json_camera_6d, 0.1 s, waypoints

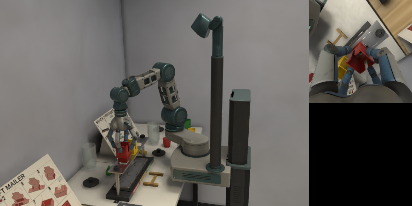R -159 213 1502, 3 96 27, -96 -4 26, 71, tips 0 -45 158, 36 0 162, 0 45 158, -35 0 162. Base. Camera 851, -4 -96 -28
{"arm": {"position": [-0.159, 0.213, 1.502], "rotation": [-0.263, 0.273, -0.925, -0.964, -0.041, 0.262], "gripper": 0.071, "thumb": [0.000, -0.045, 0.158], "index": [0.036, 0.000, 0.162], "middle": [0.000, 0.045, 0.158], "ring": [-0.035, 0.000, 0.162]}, "base": [0.000, 0.000, 0.000]}

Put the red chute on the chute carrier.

{"arm": {"position": [-0.157, 0.233, 1.509], "rotation": [-0.268, 0.279, -0.922, -0.963, -0.037, 0.268], "gripper": 0.071, "thumb": [0.000, -0.045, 0.158], "index": [0.028, 0.000, 0.160], "middle": [0.000, 0.045, 0.158], "ring": [-0.028, 0.000, 0.160]}, "base": [0.000, 0.000, -0.001]}
